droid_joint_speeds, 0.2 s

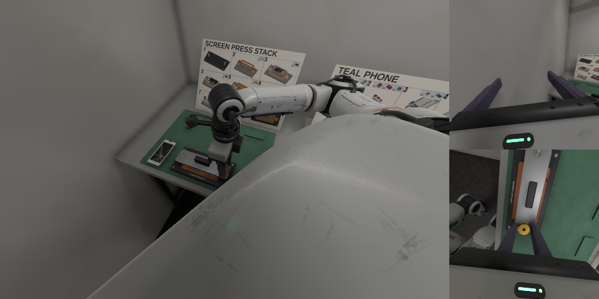R joints 50 60 -59 133 -108 99 38, 326 -236 50, 1 0 -100, 46 -89 0, 37. L joints 6 44 70 134 -80 89 -4, 361 385 427, 91 -41 -11, -41 -91 0, 128. Torso joints 347. Base. Head -42 52. Camera 125 -50 507, 45 -41 -79, -68 -74 0

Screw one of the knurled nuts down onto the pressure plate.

[0.11, 0.04, -0.13, 0.00, 0.03, -0.08, -2.09, 0.71, 0.00, 0.00, 0.00, 0.00, 0.00, 0.00, 0.00, 0.00, 0.000, 0.000, 0.000, 0.00, 0.00, 0.00]
